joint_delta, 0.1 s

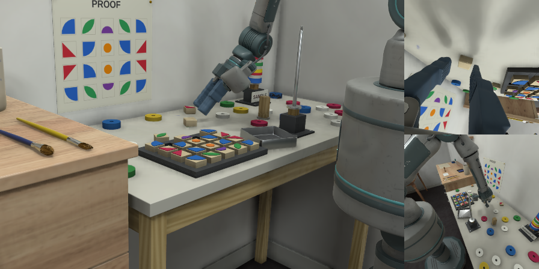R joints 18 52 108 82 36 -147, 605 -39 54, 36 49 -79, -80 60 0, 43. Torso joints 229. Base. Camera -150 1013 348, 56 -78 -28, -80 -59 4

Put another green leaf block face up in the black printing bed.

R497502501512497494500 B500500500
